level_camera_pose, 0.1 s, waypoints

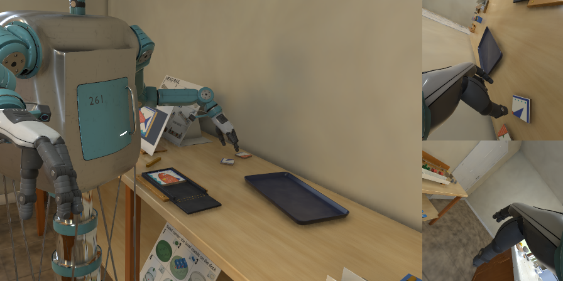R -189 239 444, 23 91 -35, 72 -40 -56, 96, tips 15 -12 123, 21 106 124, 4 106 125. L 110 484 1513, 33 91 24, -60 0 80, 45, tips 15 -6 124, 15 -88 125, 7 -44 74. Base. Camera 572, 2 29 96, 100 -7 0
R453560361523591465572460444096t500500500i500500500m500500500 L527621628533591524440500580045t500500500i500500500m500500500 B500500500

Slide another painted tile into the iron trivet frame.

L543623653530591530430500571045t500501500
